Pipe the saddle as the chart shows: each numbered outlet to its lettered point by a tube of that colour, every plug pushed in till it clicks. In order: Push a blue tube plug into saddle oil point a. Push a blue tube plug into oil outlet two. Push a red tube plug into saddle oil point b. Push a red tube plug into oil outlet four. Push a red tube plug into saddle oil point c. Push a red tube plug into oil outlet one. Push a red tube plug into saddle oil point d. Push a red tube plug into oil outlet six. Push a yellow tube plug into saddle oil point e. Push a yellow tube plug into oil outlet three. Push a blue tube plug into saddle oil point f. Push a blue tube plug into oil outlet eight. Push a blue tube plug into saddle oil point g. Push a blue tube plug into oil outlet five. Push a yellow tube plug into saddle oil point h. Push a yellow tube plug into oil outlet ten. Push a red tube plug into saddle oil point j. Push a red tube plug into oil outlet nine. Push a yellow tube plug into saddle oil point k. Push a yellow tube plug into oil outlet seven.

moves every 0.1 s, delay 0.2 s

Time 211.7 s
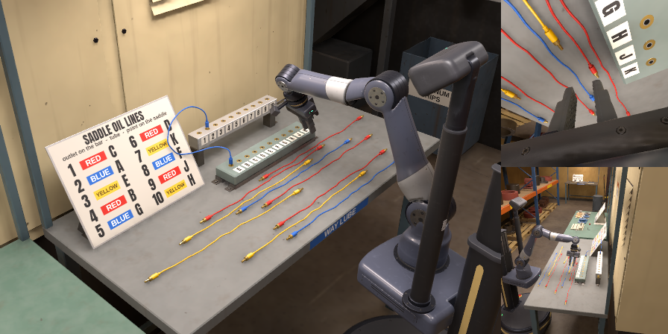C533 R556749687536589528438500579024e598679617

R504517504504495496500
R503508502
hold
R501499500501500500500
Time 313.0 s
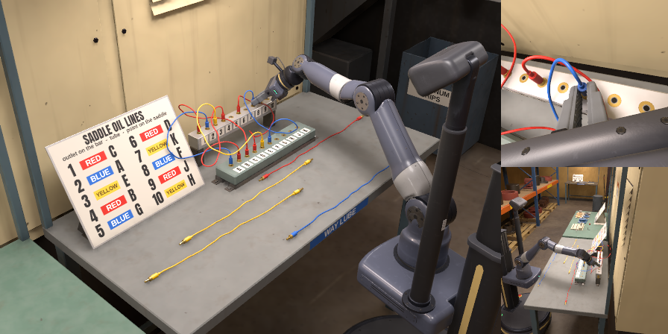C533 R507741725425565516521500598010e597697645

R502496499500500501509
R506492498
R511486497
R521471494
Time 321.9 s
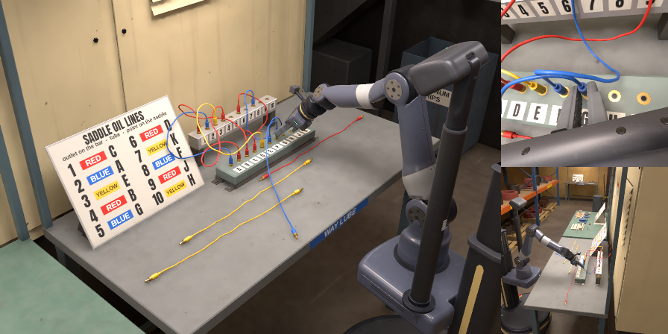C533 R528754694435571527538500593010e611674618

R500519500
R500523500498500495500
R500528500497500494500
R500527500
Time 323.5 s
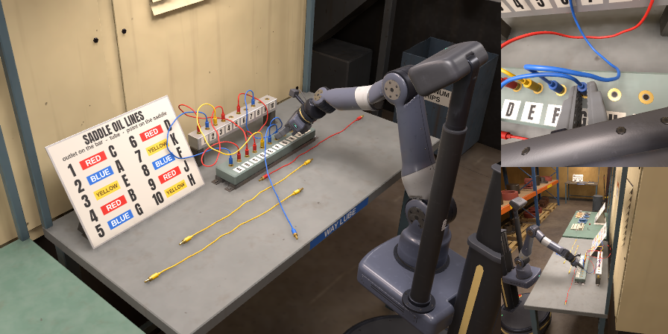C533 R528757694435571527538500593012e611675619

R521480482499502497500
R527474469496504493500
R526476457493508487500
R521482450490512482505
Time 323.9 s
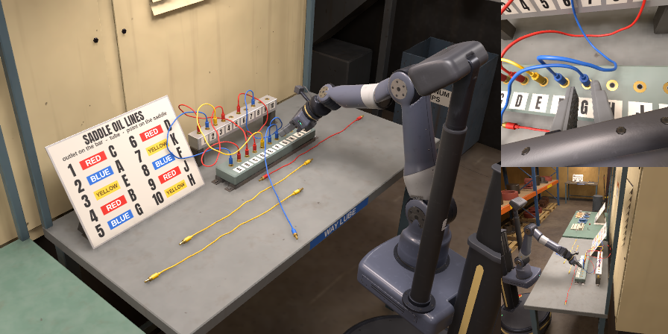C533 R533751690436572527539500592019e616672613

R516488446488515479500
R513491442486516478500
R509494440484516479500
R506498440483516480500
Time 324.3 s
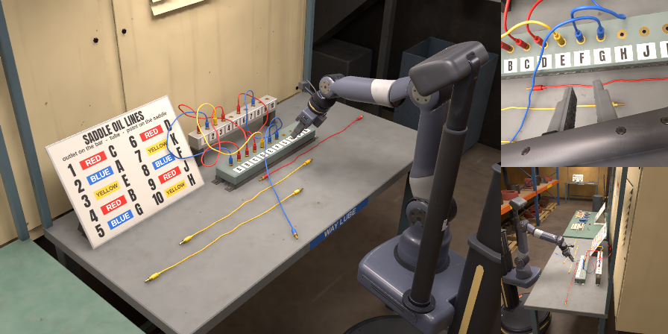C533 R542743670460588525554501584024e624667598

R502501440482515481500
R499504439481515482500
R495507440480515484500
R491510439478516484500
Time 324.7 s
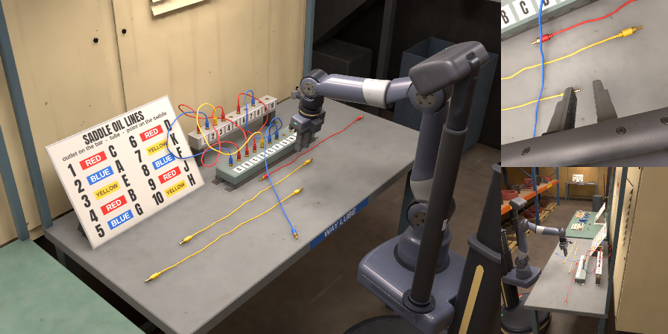C533 R545741643492599508573500569024e621667596

R487513441477516486500
R485516444477516487500
R484520446476516489500
R484524448475516491500
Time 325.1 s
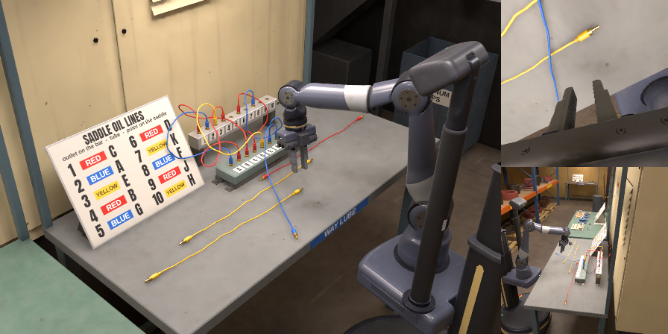C533 R541745618513596477587500550024e610670598

R489527458477514493500
R493528469479513494500
R496523481485509496500
R499516491493504499500
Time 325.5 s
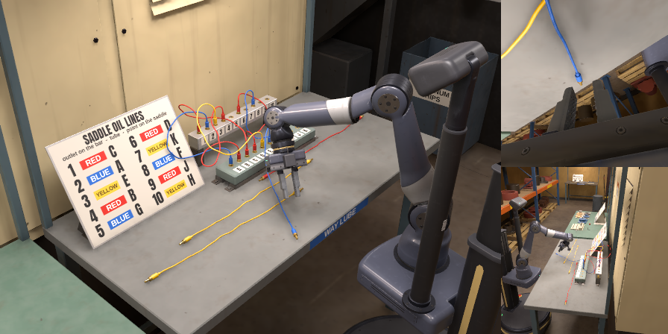C533 R535756596517580443596500529024e598675602

R501508496
R501502499499501500500
hold
hold
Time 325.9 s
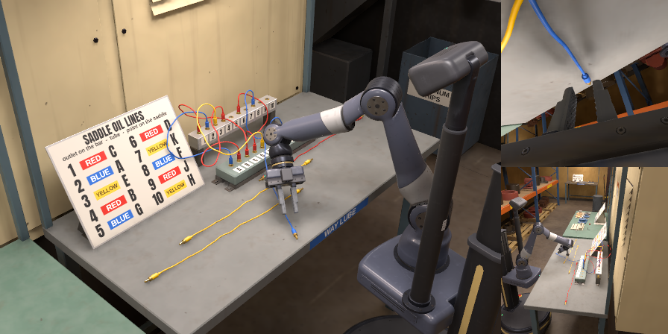C533 R534763591515571431598500521024e593678604

R505507486500499501500
R508515473
R508515475500499500500
R505512484
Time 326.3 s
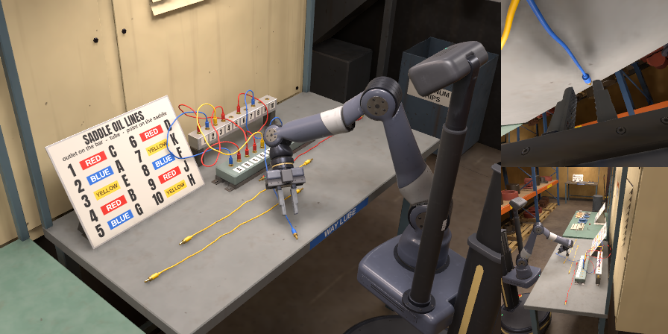C533 R535764589514571431598500521024e593678603

R503509490
R502506495
R501504498
R501502500
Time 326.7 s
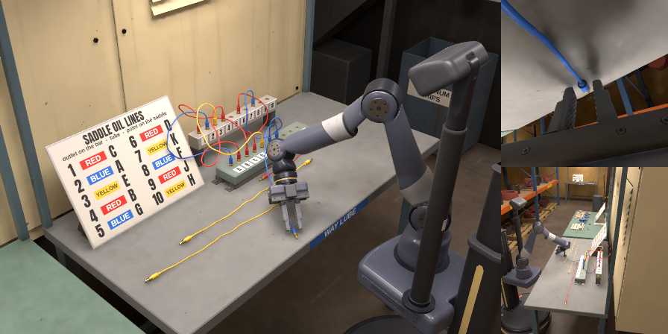C533 R537770580515571431598500522024e592677601

hold
R501501500500500500476
hold
hold
hold
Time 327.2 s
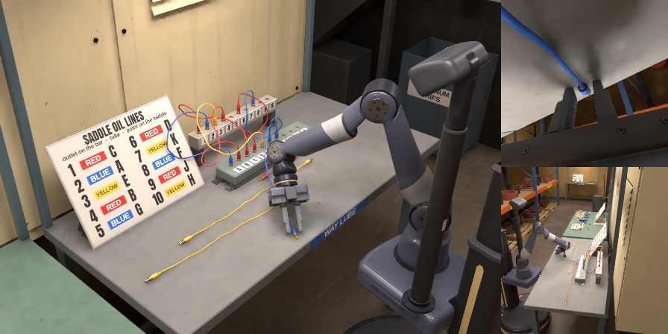C533 R537771580515570431598500522023e592678601

hold
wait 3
R500493502
R498482505502501500500
R493469516507504501500
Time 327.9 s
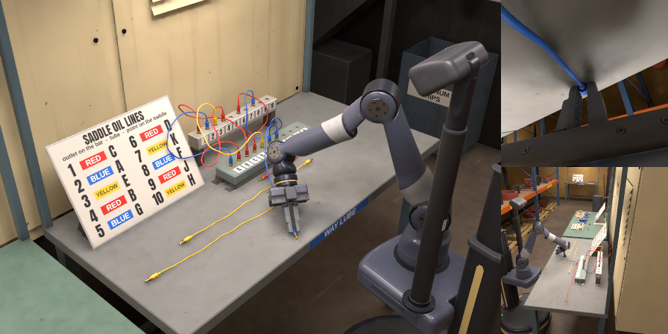C533 R537771580515570431598500522010e592678601

R488462528514509502500
R484462540522513503500
R482465547528516502500
R480470551529515501500
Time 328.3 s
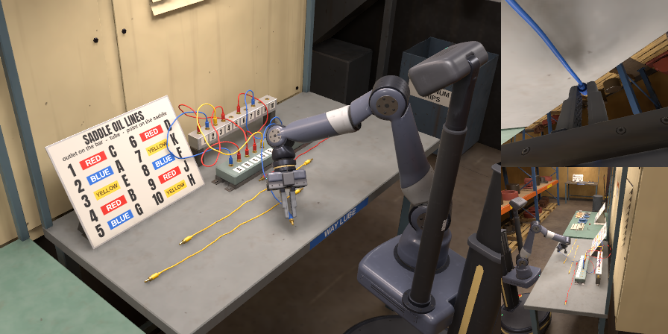C533 R533760587509578438599500515010e599674599

R480474553528513499500
R479475555528511498500
R479477555527508497500
R480478556525504496500
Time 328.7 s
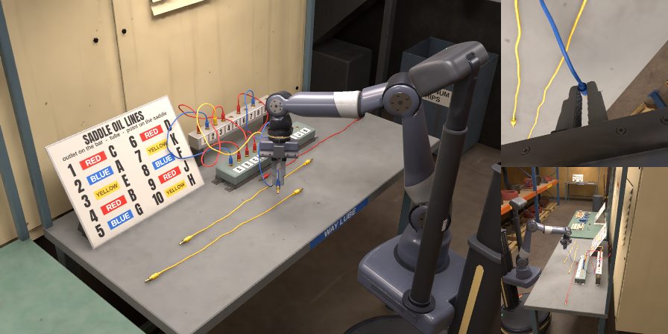C533 R524746608498597475600500492010e604672597

R480479557523502496500
R480480557522500497500
R480481558521497497500
R480482558520494497500
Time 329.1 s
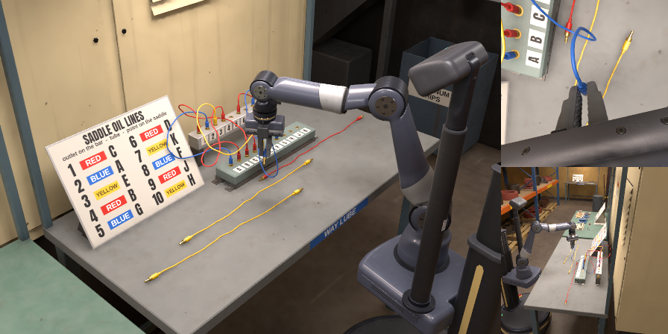C533 R515735633502599511599500484010e595676600

R480483559519492498500
R480484559518489499500
R480485558516486499500
R479487560515484500500
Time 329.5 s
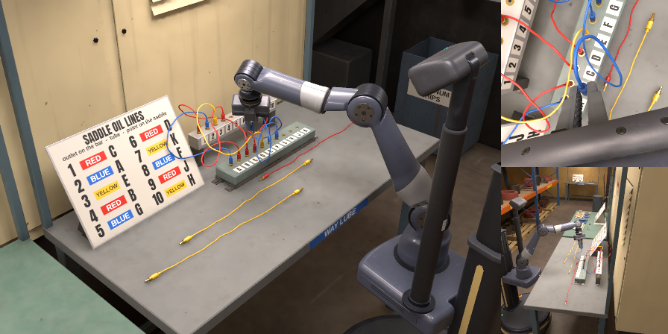C533 R506727658503591540600501490010e583684606

R478491560513481501500
R478498560512478502500
R479506557511476502500
R484518544509475503500
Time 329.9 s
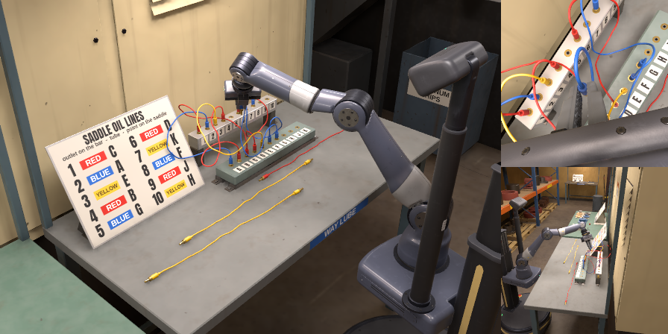C533 R496721683492581558599501513010e577692614

R489527529507476503500
R495525513504483502500
R498519504502490501500
R500510500
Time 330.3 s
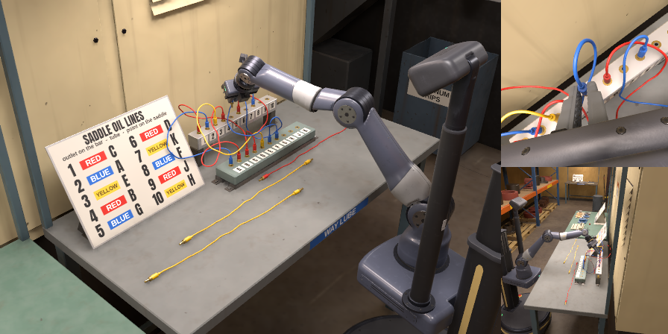C533 R489728703467572562589500547010e580693622

hold
hold
R502506500
R502512500499500500500
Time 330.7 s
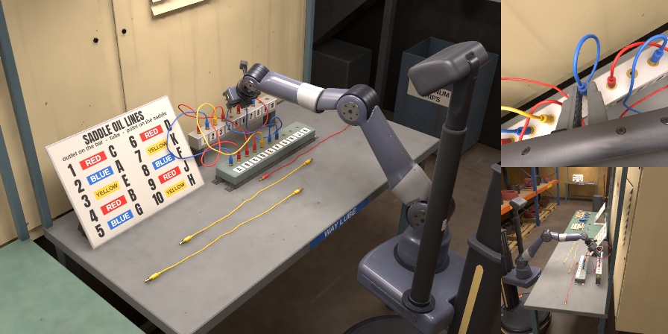C533 R488733704462570560584500554010e581691622

R502512500
R502509500
R502508500
R501511500
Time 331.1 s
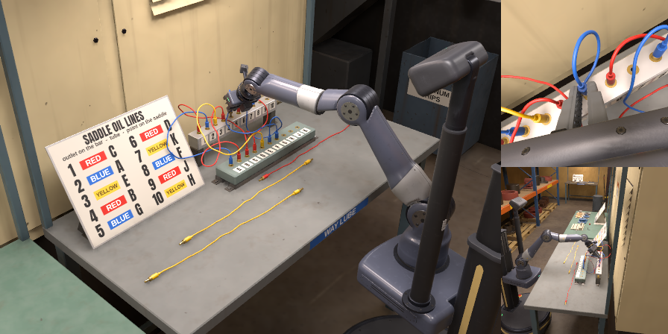C533 R488737704462571559584500554010e581692622

R501516500498500498500
R501521500497500497500
R501524500496500497500
R501528501495500496500
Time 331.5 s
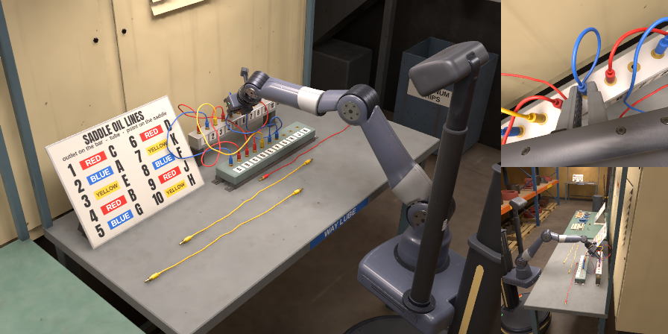C533 R488739704461570560584500554010e581692622

R500529501
R500525501
R501514500497501498500
R501504500498501499500
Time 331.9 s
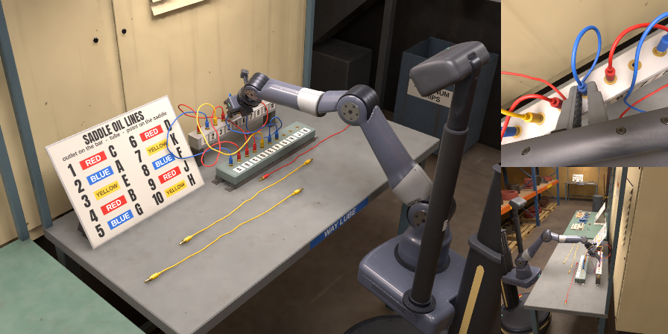C533 R488740704461570560584500555010e581692623

R501499500499500499500
R501497499
R501496499
hold
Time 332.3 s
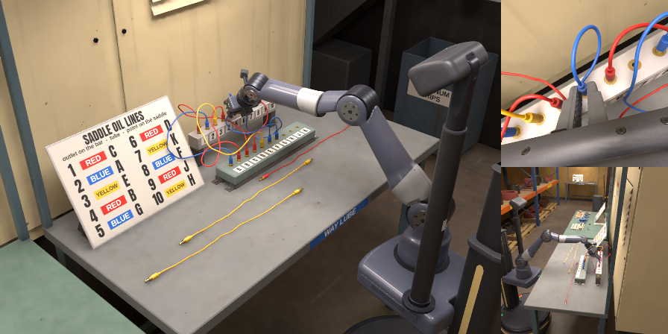C533 R488740704461570560584500554010e581692622

hold
R501497499500500501510
R502497499500500501509
R504493497
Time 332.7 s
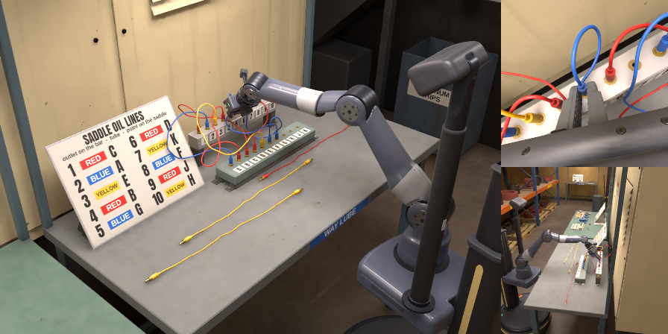C533 R488740704462571559584500554010e581692623

R506488494
R509477487
R514469482499498499500
R520465478495492496500
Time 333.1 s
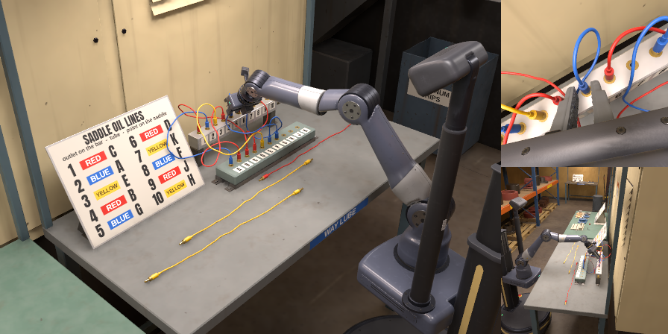C533 R489737703461571559584501554019e583690621

R524468476490484492505
R529474474487478488500
R534481471486474486500
R538492471487472484500
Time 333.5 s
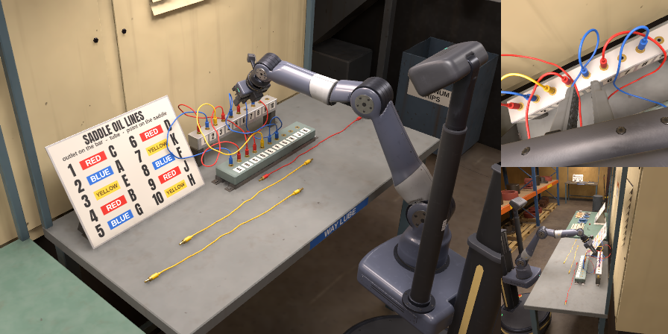C533 R497723694459577549577500564021e591683617

R540502473488471482500
R539510475490472480500
R539516476492472479500
R536522478494472479500
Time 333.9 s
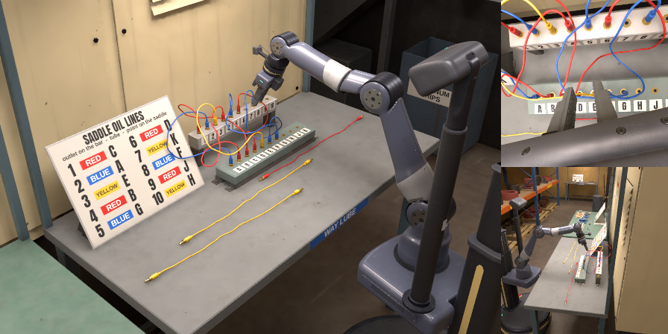C533 R512719682467593518545499589024e596680618

R535527481496472478500
R532532482499472478500
R528534484501472478500
R525536486504472478500
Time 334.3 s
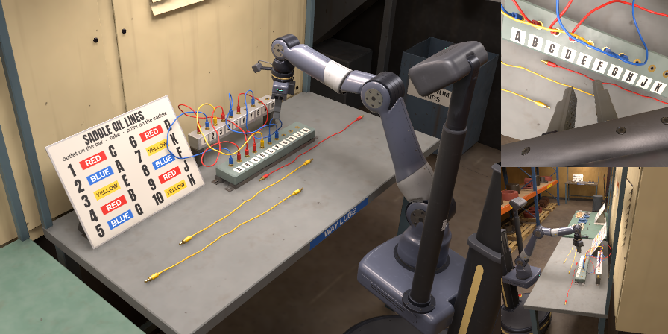C533 R528728672494600501504499600024e596680618

R523538488506472479500
R521538491508472480500
R519538494510473482500
R515535497511475484500
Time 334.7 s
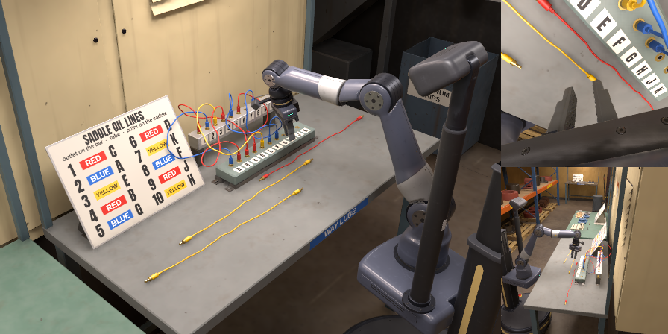C533 R539745666525596511461500592024e595679613

R510529500511478487500
R506520502507486492500
R504512502503494497500
R502505501501498500500
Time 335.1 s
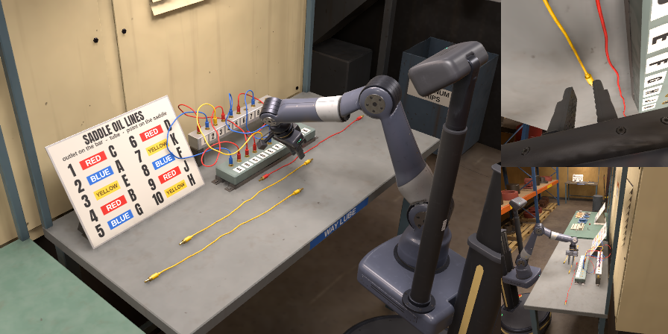C533 R545760665538584538430500571024e593679608

R501501500
hold
hold
R505503505
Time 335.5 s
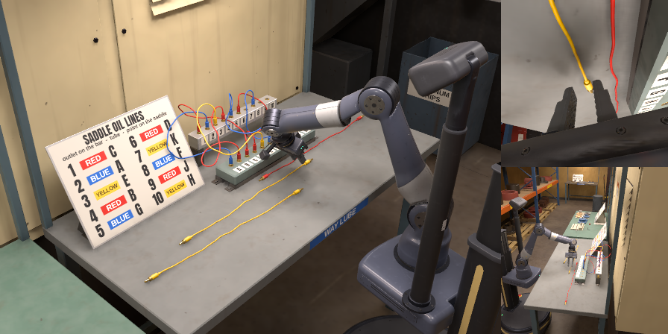C533 R545763665538582542426500567024e592679607

R510506510
R513509514
R514510515
R513510514
R511510511
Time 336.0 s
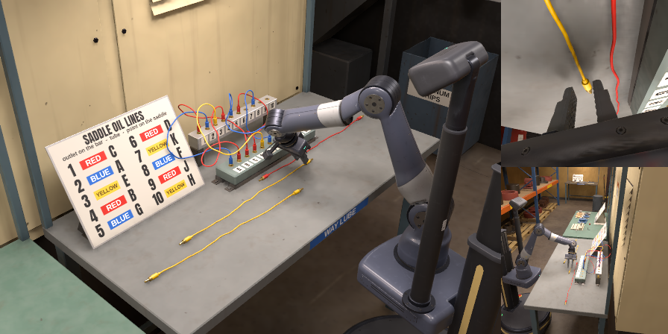C533 R549766669538582542426500567024e593679609

R508509507
R505506504
R502504501
R501503500
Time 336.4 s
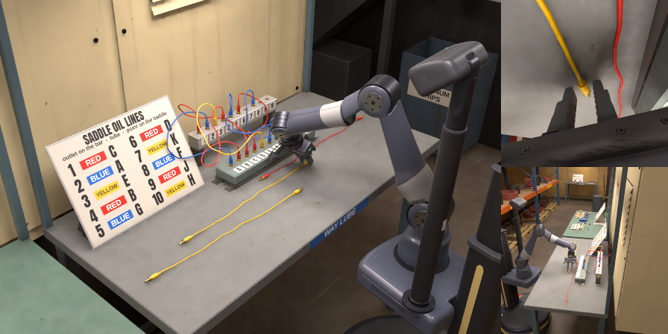C533 R553771674538582542426500567024e593679612

hold
hold
R501502500500500500476
hold
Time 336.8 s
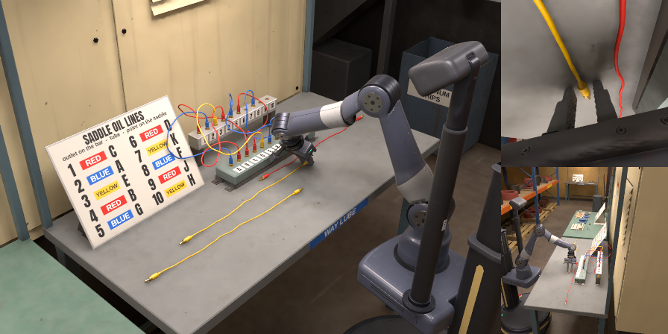C533 R553771675538582543426500567024e593680612

hold
hold
hold
hold
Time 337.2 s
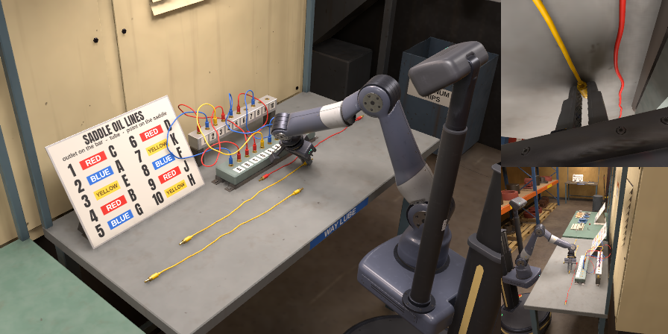C533 R553771675538582543426500567010e593680612

R501497500
R501491500499501501500
R501481500495505504500
R500473501491509509500
R499470504487515516500
R497470507484519520500
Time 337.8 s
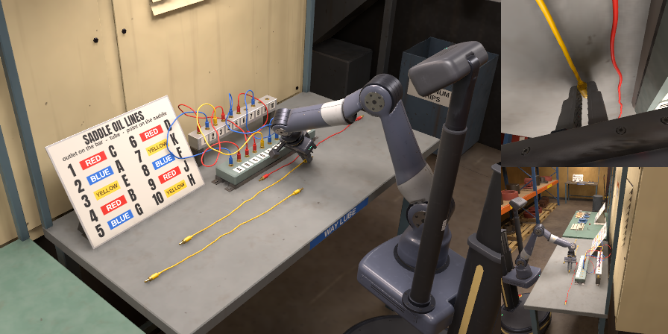C533 R553767675538584539428500569010e595679612

R495471510484520523500
R493472513485521525500
R491474515488521526500
R489477518490520527500
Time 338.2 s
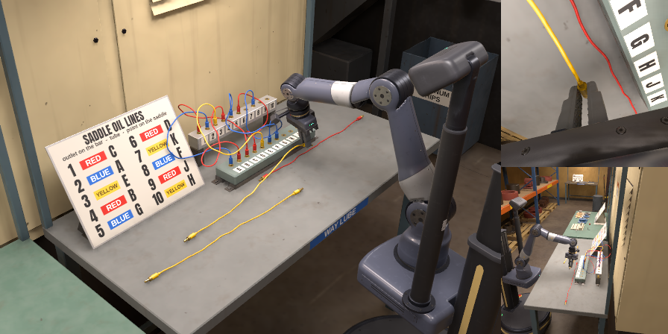C533 R552754678517598511449500586010e603677616

R488479520492520528500
R487482521494521529500
R484486523497521529500
R482492524499521529500
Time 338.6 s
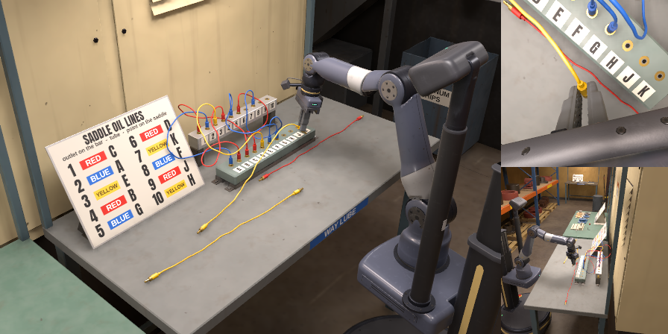C533 R547744686478597495478500598010e610676621

R481503523501521530500
R482513521503520529500
R487518516505517524500
R492519510505514517500
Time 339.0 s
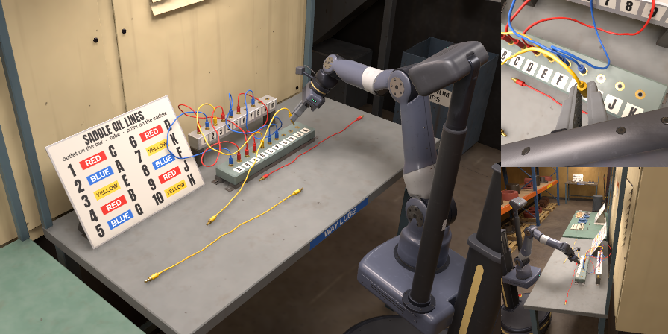C533 R539741696437578506509500600010e616674621

R495516505503509509500
R497510502501503503500
R499504500
hold
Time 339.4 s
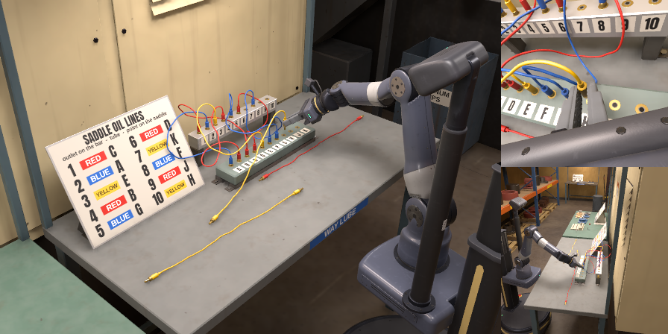C533 R534748701422558524530500595010e616675621

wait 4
R500499499
hold
hold
hold
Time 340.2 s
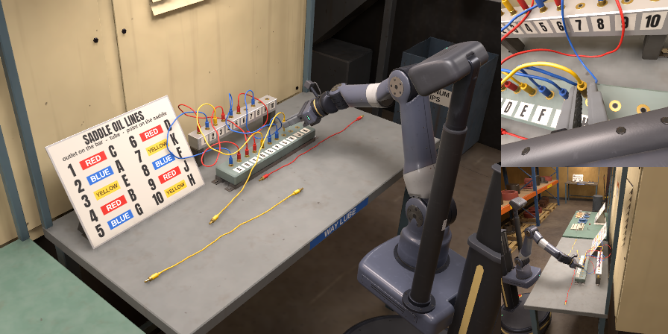C533 R534750701422557524530500595010e615675622

R501506500
R501512500
R501512499
R501508499
R501509500
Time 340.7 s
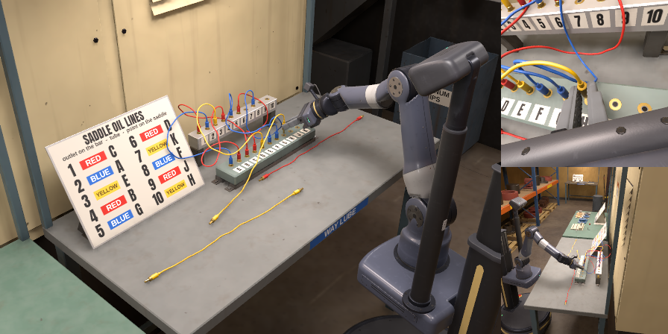C533 R534752701422557524530500595010e615676623

R501511500
R500514500499500498500
R500517500499500496500
R500522500499500495500
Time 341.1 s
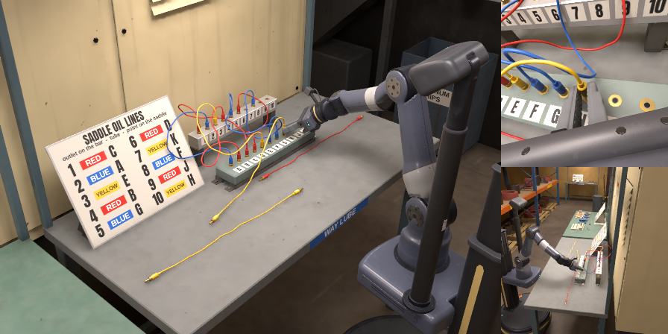C533 R534756701421557524530500595010e614676625

R499523500498500495500
R499524500
R499523500
R500514500498500497500
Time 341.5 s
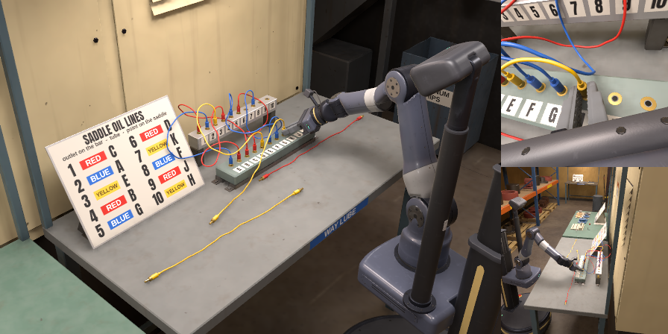C533 R534757701422557525530499595010e613677626

R500504500498500498500
R500499500499500499500
R500497500
R501496500
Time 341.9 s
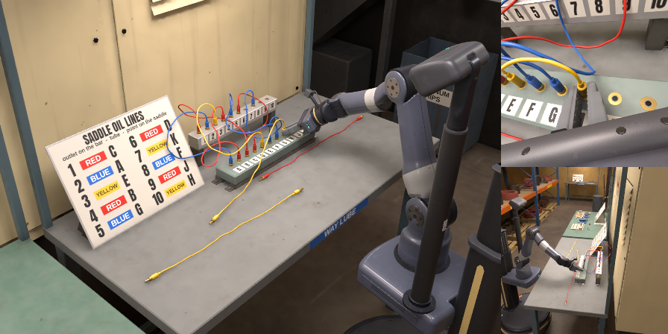C533 R534757701422557524530500596010e614677625

hold
hold
R501497500500500501510
R502497499500500501509
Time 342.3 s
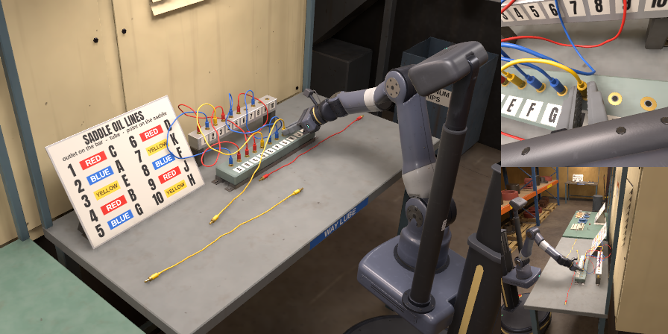C533 R534757701422558524529500596010e614677625

R507495497
R513489494500501499500
R521481482499501495500
R527477469497502491500
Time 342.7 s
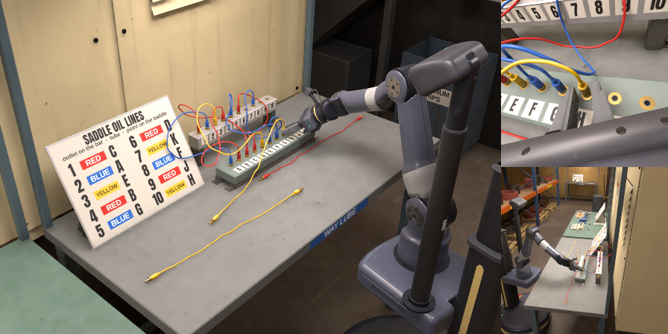C533 R535756701422557524529500596019e615676624

R524482458493504483500
R517489453490505477505
R513494449489508473500
R511498444488510472500
